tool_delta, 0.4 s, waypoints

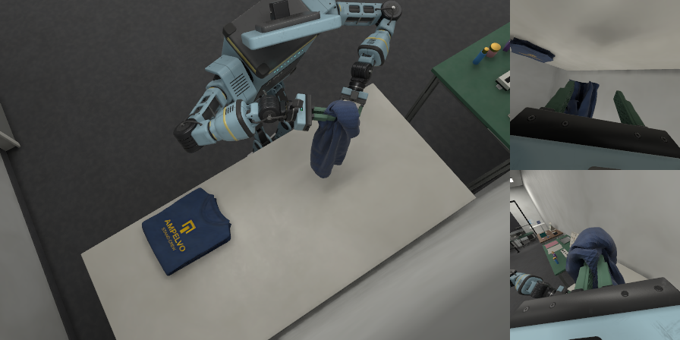R 197 1026 580, 98 17 -4, -4 1 -100, 10. L 331 1385 769, -29 47 -83, 95 1 -33, 73. Base. Camera 1623, -5 93 36, 100 5 0

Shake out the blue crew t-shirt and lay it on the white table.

R500500500500500500496 L508495544499489500497
